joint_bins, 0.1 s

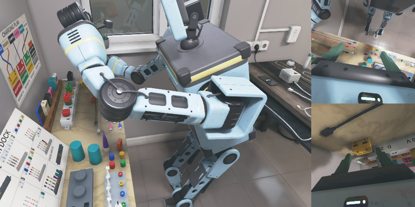R joints 51 33 29 61 -150 69 150, 569 -667 848, 62 -11 -78, 18 98 1, 73. L joints 120 2 -60 74 -60 115 -90, 393 -39 1232, -40 -18 -90, -8 98 -16, 110. Torso joints 452. Base. Camera 381 716 1580, -19 -79 -58, -98 22 2

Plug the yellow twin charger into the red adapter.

129 128 127 124 128 124 126 169 128 128 128 128 128 128 128 255 128 128 128 128
